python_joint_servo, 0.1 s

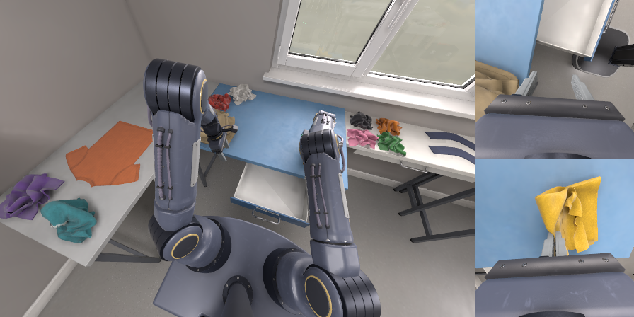R joints -21 80 -55 48 37 63 -11, 669 -173 854, 7 -3 -100, 0 -100 3, 4. L joints -26 38 -47 107 33 45 -117, 451 222 931, 5 -25 -97, -99 -17 0, 70. Torso joints 553. Base. Camera 42 23 1555, 53 18 -83, 32 -95 0
right.servo_j([-0.368, 1.398, -0.966, 0.843, 0.645, 1.096, -0.199])
right.gripper.move(0.004)
left.servo_j([-0.460, 0.672, -0.824, 1.863, 0.569, 0.792, -2.039])
left.gripper.move(0.070)
torso.move(0.553)
base.move(0.000, 0.000, 0.000)

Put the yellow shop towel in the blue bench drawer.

right.servo_j([-0.393, 1.351, -0.952, 0.935, 0.660, 1.029, -0.242])
right.gripper.move(0.000)
